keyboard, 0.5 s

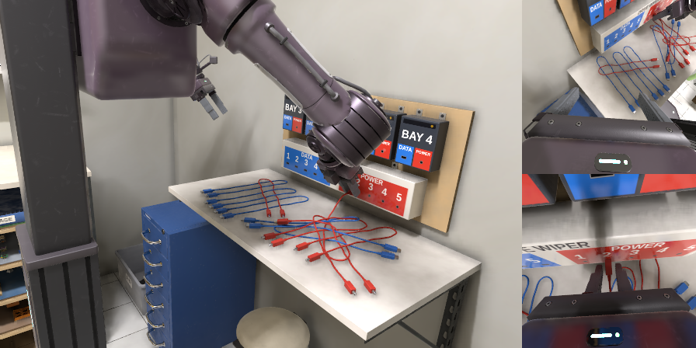R 267 363 988, 51 78 37, 60 0 -80, 23. L -129 213 1265, 61 79 -9, -15 0 -99, 110. Base. Camera 453, 2 31 95, 100 -5 0

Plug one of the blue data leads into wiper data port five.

R> a7 r14 s22 e4 j1 z7
